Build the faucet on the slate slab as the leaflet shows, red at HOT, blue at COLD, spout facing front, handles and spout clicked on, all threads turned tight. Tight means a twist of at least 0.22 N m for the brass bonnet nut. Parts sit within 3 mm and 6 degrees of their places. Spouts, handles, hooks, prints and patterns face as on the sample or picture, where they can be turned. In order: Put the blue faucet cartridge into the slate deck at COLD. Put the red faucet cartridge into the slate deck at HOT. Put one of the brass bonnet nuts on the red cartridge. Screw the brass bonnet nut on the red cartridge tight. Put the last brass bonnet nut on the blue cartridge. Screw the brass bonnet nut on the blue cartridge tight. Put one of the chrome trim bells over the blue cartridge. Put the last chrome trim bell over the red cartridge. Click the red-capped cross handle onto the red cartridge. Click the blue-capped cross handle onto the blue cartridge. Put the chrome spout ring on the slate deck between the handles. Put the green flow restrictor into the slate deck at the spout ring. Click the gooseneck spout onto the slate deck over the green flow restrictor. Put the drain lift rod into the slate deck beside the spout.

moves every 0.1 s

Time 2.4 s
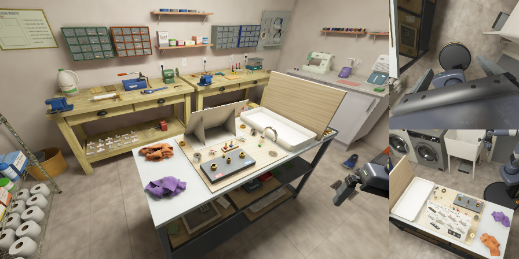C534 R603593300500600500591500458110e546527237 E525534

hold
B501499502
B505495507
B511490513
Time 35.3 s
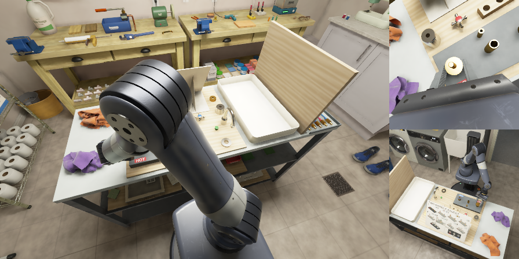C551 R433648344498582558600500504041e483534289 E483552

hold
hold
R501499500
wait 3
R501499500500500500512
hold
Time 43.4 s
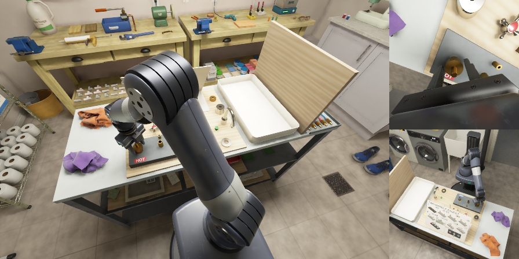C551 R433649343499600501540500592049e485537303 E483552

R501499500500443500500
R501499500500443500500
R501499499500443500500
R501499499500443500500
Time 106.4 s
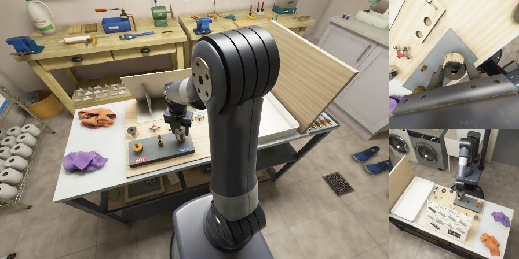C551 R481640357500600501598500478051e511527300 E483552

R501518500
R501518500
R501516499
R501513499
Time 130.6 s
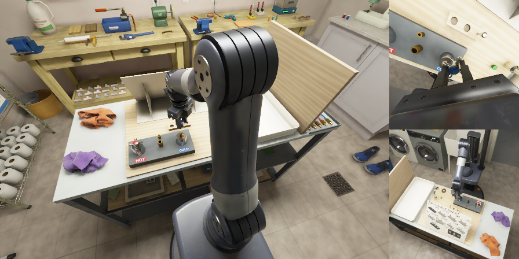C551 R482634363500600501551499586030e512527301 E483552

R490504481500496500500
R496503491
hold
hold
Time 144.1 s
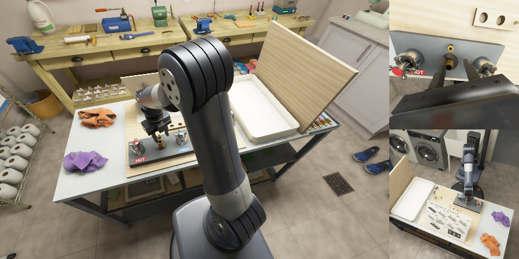C551 R459645354504600498576499565047e499531304 E483552

R538473524505537493500
R546486523509541495500
R551498521513543497500
R553505520515543499500
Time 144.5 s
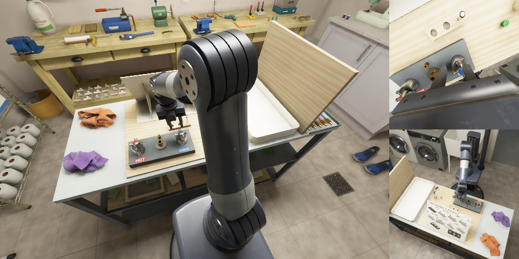C551 R476636364512599503598488513038e507529303 E483552

R554509519516542500500
R554510517516540502500
R554513515514535503500
R553518512510523503500
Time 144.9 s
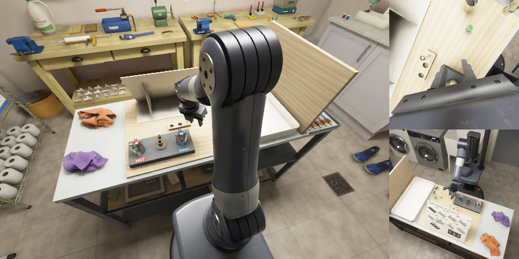C551 R502640373516597518585496447038e514527303 E483552

R549521510506512502500
R543522510503507501500
R535521510501506499500
R525515509501505499500
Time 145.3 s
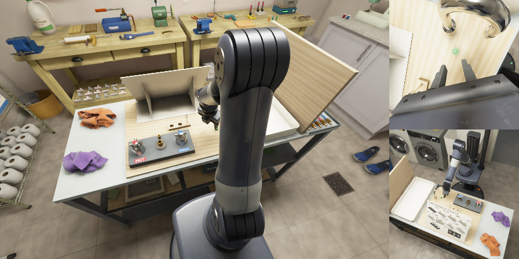C551 R521649378517596520576500435038e519530310 E483552

R515509507501504499500
hold
hold
hold
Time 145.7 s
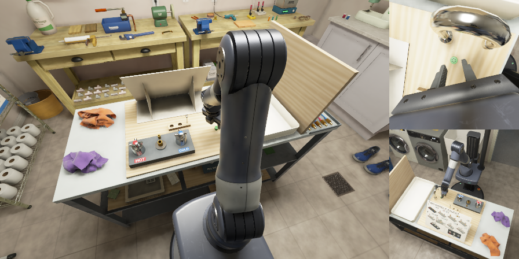C551 R524652380519596520573500432038e521531313 E483552

R501500499
hold
hold
hold
R501505501
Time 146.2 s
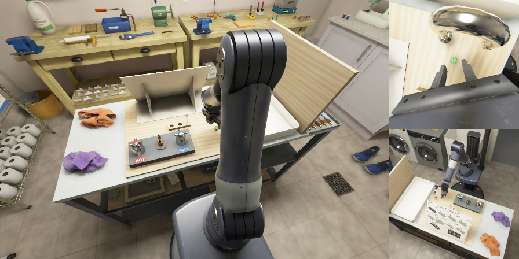C551 R525652380519596520573500432038e521531313 E483552

R502511503
R503515504
R504514504
R503512502
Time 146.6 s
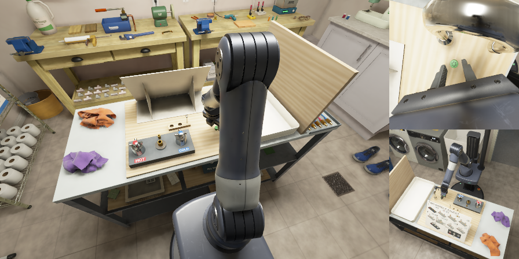C551 R525657381519596520574500432038e521534318 E483552

R502508501500500500479
R501504500
hold
hold
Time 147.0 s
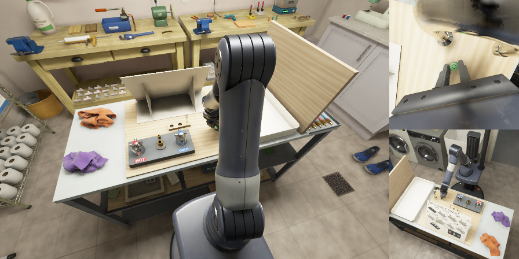C551 R526660382519596520573500432020e521536320 E483552

hold
hold
R500498500500500500497
R500490499
R498480497
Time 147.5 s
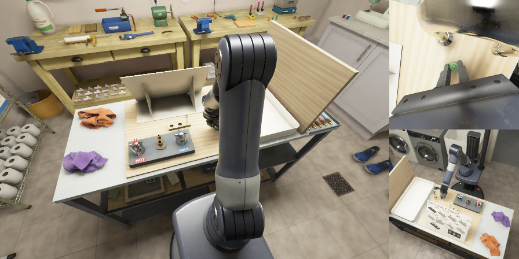C551 R526658382519596520573500432020e521535319 E483552

R494466493
R490455490
R482450488500497500500
R473453486500494501500
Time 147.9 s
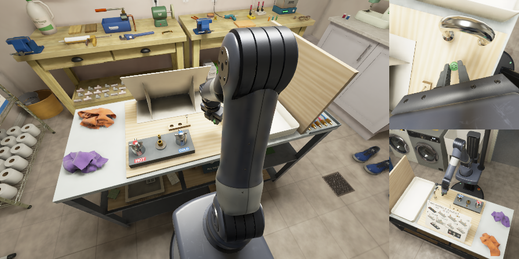C551 R523644379519596521574500433020e520527304 E483552

R460467482499491501500
R450484478499489500500
R444495477499487500500
R443498476500487501500
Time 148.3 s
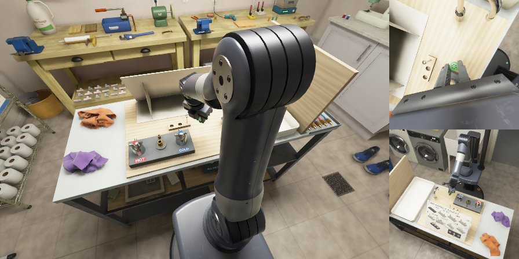C551 R504632371516596523583500444020e517524293 E483552

R443500476500487501500
R443501476500487501500
R444504476500487500500
R446507477500487500500
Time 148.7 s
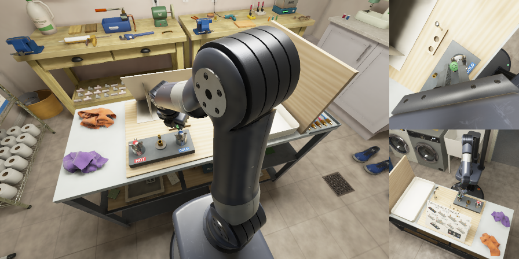C551 R476632359510596526593500463020e511524290 E483552

R451513480500489501500
R459518483500491501500
R472520488500493501500
R485517494500496501500
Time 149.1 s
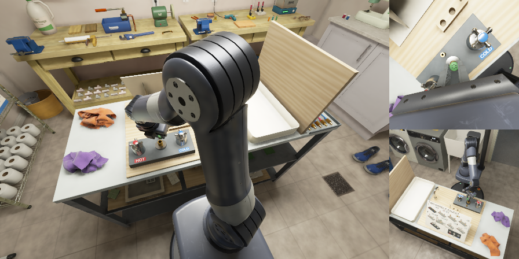C551 R459638351506596527597500477020e502526292 E483552

R494510498
R499504499
hold
hold
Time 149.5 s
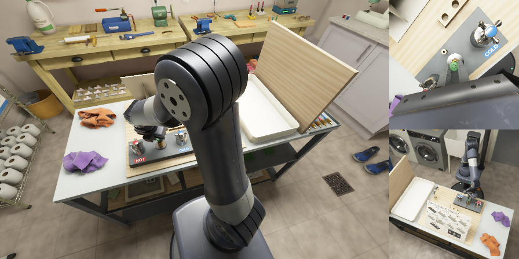C551 R457641350506596527597501478020e500527293 E483552

hold
R501500500501500500500
R501502500501500499500
R501504499
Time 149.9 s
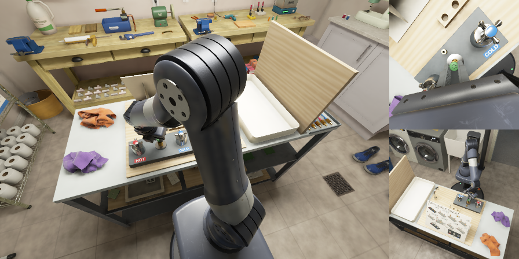C551 R457642350506596528598500478020e500527293 E483552

R501505500
R501505500
R502505500
R502505500
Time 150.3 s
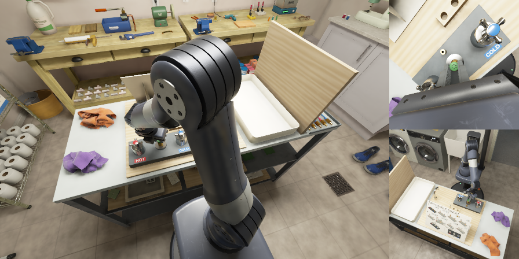C551 R457644350506596528597500478020e499528294 E483552

R501505500
R501505500
R501505500
R501506500
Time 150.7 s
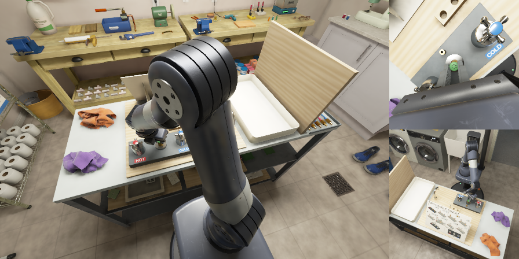C551 R457646351506596528598500478020e498529295 E483552

R501506500
R501506500500500500500
hold
hold
R501503500
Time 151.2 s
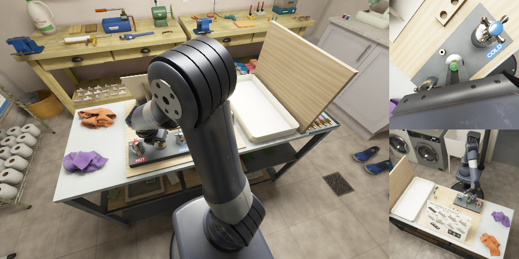C551 R457646351506596529598500478020e497529296 E483552

R501500500499500500515
hold
R501499500
hold
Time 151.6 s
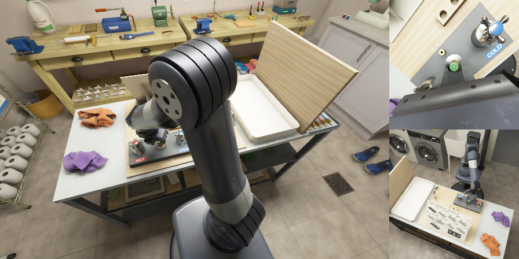C551 R457646351506596528598500478035e498529295 E483552

R501497500
R501491500
R503481501500499500508
R508467503
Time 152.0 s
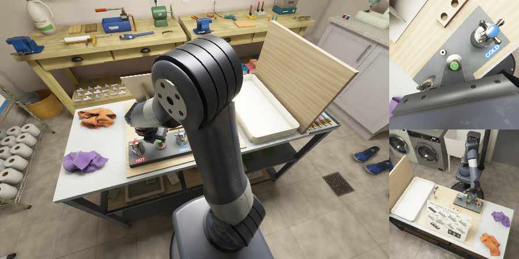C551 R457643351506596528598500478035e500527294 E483552

R515457507499498500500
R524455512497496499500
R533459517496494499500
R542472521495493499500
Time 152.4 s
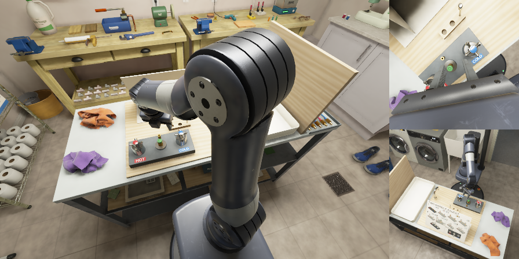C551 R467624356505597525599499484043e511523287 E483552

R549483525494492499500
R552493527494491499500
R553498527495490499500
R553501526495490499500
